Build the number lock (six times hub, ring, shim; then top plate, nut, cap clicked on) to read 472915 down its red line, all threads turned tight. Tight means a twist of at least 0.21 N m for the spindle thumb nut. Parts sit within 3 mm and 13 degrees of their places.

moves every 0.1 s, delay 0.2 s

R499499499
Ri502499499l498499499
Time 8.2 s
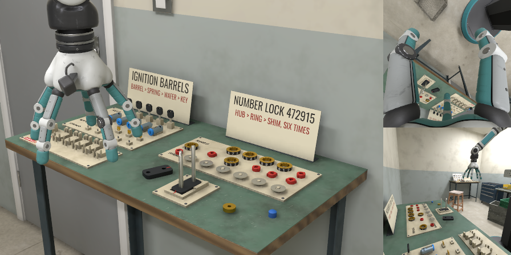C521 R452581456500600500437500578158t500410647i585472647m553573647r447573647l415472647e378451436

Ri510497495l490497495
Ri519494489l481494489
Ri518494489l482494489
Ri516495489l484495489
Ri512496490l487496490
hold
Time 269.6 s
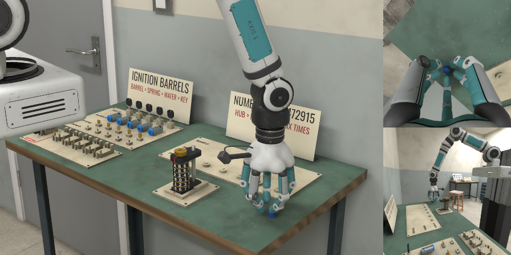C521 R536640506500600500566500575029t500478646i521493646m513518647r487518646l479493646e490488492

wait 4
R499499500
hold
hold
hold
R503500499
R507502500
R507506500
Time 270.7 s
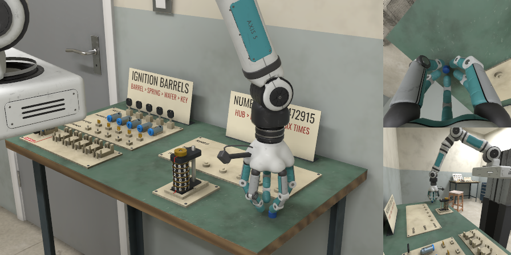C521 R537640507500600500566500575029t500478646i521493646m513518647r487518646l479493646e490488492

R505510500
R502510499
R500507499
hold
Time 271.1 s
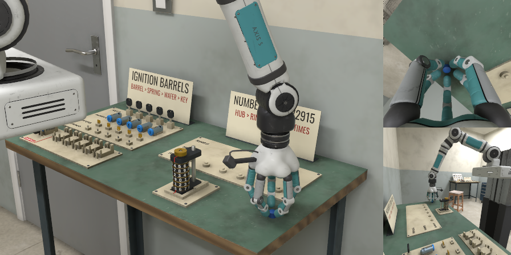C521 R539644507500600500566500575029t500478646i521493646m513518647r487518646l479493646e491492492

R499500500
hold
Rt500503500i498501500m498497500r501498500l503501500
Rt500505500i496502500m497496500r502497500l504502500
hold
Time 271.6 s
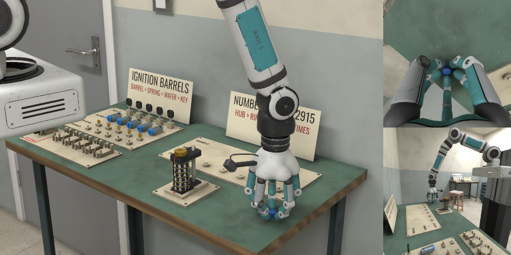C521 R539645507500600500566500575029t500478646i521493646m513518647r487518646l479493646e492493492

Rt500505500i496502500m497496500r502497500l504502500
Rt500504500i496501500m497496500r502497500l504501500
Rt500504500i496501500m497496500r502497500l504501500
Rt500505500i495501500m496495499r502496500l505501500
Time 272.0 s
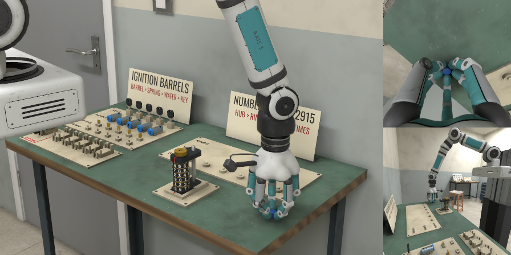C521 R539645507500600500566500575020t500483646i517495646m511514647r489516646l483495646e492493492

Rt500499500i495502500m499500499r502496500l500500499
R499500499t500502499i498501499m497497498r501499499l503501498
Rt500505496i494502495m495493495r504495496l508502495
Rt500508496i491503494m493490494r506493494l511504494
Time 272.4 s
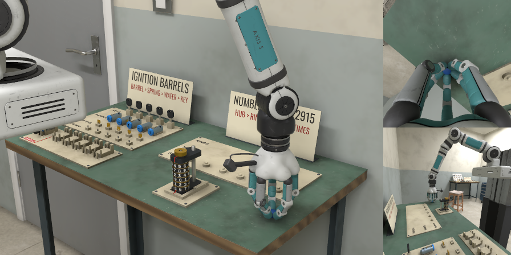C521 R539645507500600500566500575015t500485647i514495647m509513648r490513647l485495648e492493492

hold
R499497500i492502496
R499494500r505494496
R499491499
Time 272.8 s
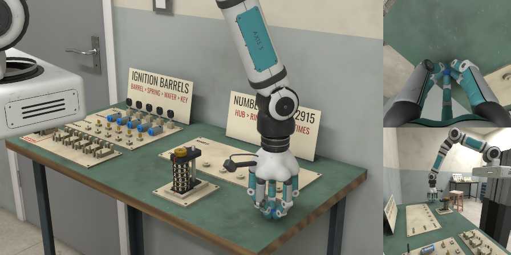C521 R539645507500600500566500575014t500486646i513496646m509512647r491512646l486495646e492493492

R499490499
R500489500
R500486500
R498478500
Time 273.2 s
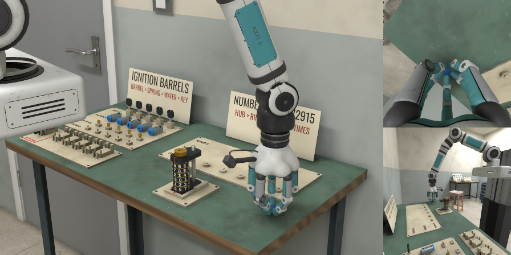C521 R539642507500600500566500575014t500486646i513495646m509512647r491513646l486495646e491491492

R497466501500499500500
R493457504500497500500
R488454509500495500500
R481457515500492500500
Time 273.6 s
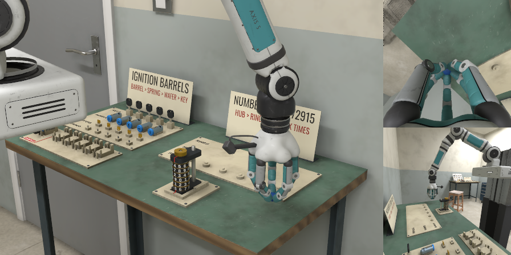C521 R539633507500600500566500575014t500486646i513495646m509512647r491513646l486495646e487483491

R473464521500489500500
R467475526500487501500
R463486530500485501500
R461494531500484500500
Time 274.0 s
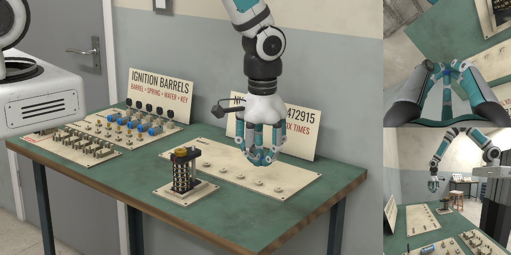C521 R531615514501600500557499582014t500486646i513495646m509512647r491513646l486495646e475469492

R461497531500483500500
R461497531500484501500
R462497530500485501500
R467498527501486500500
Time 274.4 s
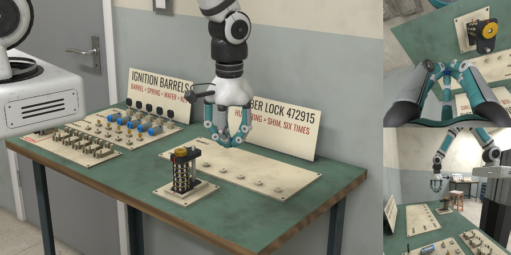C521 R515611527501600500535500594014t500486646i513495646m509512647r491513646l486495646e465463499

R472498521501488500500
R480498515501491500500
R487499509500495501500
R493499504500497501500
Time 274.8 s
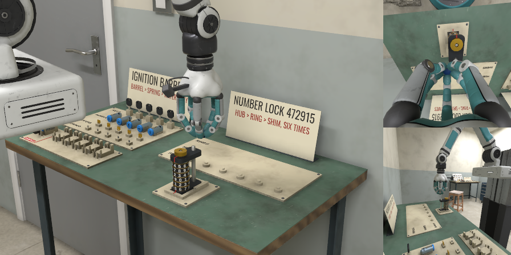C521 R499610540501600500513500599014t500486646i513495646m509512647r491513646l486495646e457461505

hold
R500499499501500500500
hold
hold
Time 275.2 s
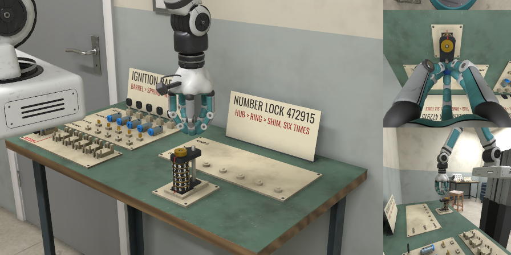C521 R496610542500600500509500600014t500486646i513495646m509512647r491513646l486495646e456461506

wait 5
R500499498
hold
hold
hold
R500504498i492504496m494491495l509503496
R500508498
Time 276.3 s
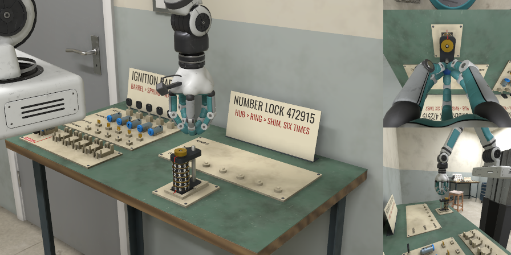C521 R496610542500600500510500600014t500486646i513495646m509512647r491513646l486495646e456461506

R500512498
R500515498
R499513498
R500509499
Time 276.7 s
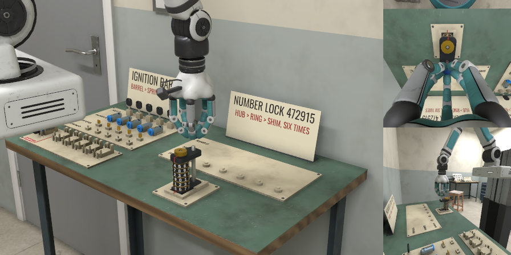C521 R496613542500600500510500600014t500486646i513496646m509512647r491513646l486495647e458463507

R500506499
R500504499
R500502499i491503495r506494496
Rl508503495
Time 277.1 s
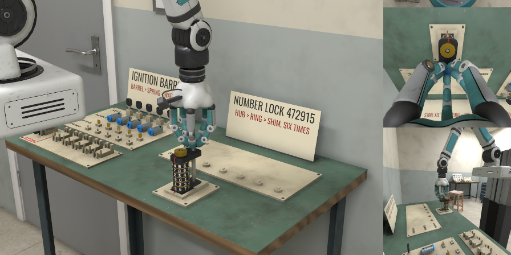C521 R496618542500600500510500600013t500487646i513496646m509512647r491512646l487496646e460466510

hold
Rl509503495
Rt500504498i493502496m495493496r504495497l507502496
Rt500501499i498501499m498498499r501498499l502501499
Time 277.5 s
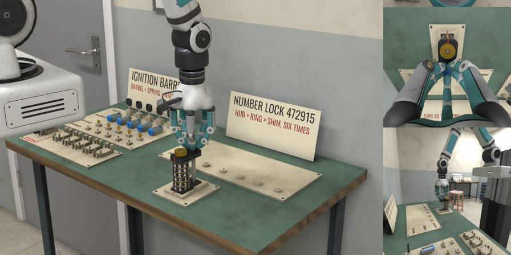C521 R496619542500600500510500600013t500486646i513496646m509512647r491513646l486496647e461466510

Rt500499500i501500500m500501500r500501500l499500500
hold
Rt500499500i501500500m500501500r500501500l499500500
Rm500501500r499501500l499500500
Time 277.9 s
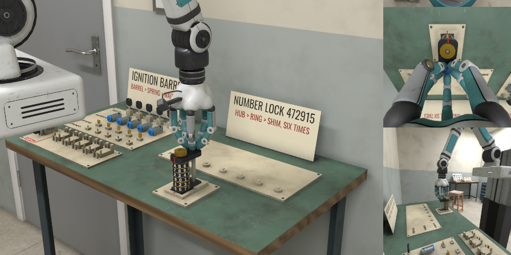C521 R496619542500600500510500600016t500485647i515495647m510513648r490514646l484495647e461466510

Rt500497500i503499500m502502500r498502500l497499500
Rt500496500i504499500m503504499r497503500l496499500
Rr498502500
Ri503499500r499501500l498499500
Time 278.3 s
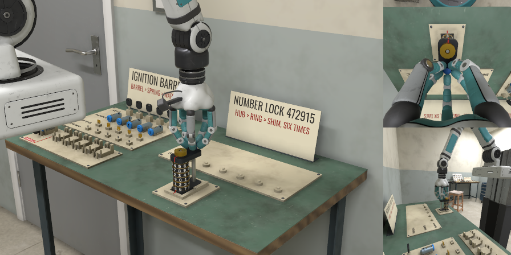C521 R496619542500600500510500600020t500483647i516495647m511514648r489515646l483495647e461466510

R499499498t500499500m500501500
R499495498t500499500
R500491498
R500490498
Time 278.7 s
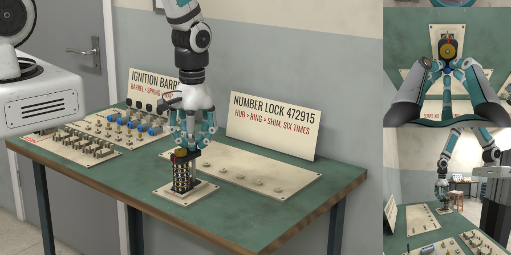C521 R496619542500600500510500600025t500480647i519494647m513517647r488517646l480494647e461466510

R500491499
R500494499
hold
hold
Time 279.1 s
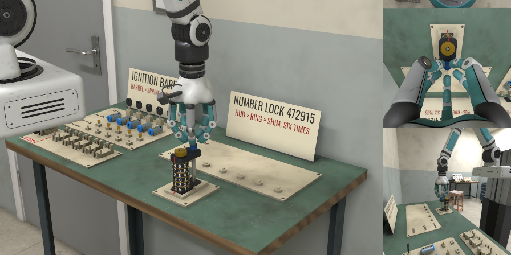C521 R497615542500600501510499600025t500480647i520494647m512517647r488517646l480494647e459464508

Rt500502500i498500500m498498500r501499500l502500500
Rt500505500i495501500m497495500r503496500l505501500
Rm497495499
Rt500505500i495502499m496495499r503496500l506502499
Rt500505500i494502500m496495500r503496500l506502500
Rt500505500i495502500m497496500r503496500l505502500
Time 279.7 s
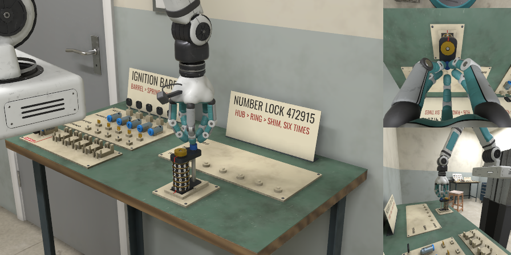C521 R497615542500600500510500600017t500484647i516495647m510513647r490514647l484495647e459464508

Rt500505500i495502500m497496500r503496500l505502500
Rt500505500i494502500m496495500r503495500l506502500
Rt500506500i493502500m496494501r504495500l507502501
Rt500507499i492502501m495493501r505494500l508502501
